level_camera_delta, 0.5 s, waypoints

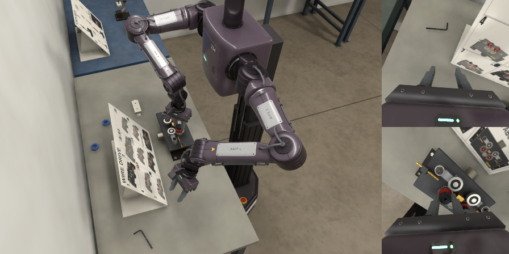R -59 1112 918, 0 100 0, -90 0 44, 28. L -62 1104 560, -36 90 -24, -56 0 83, 50. Base. Camera 1224, 0 77 63, 100 0 0

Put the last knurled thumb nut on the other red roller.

R500502500500546500472 L500500500500500500500 B500500500
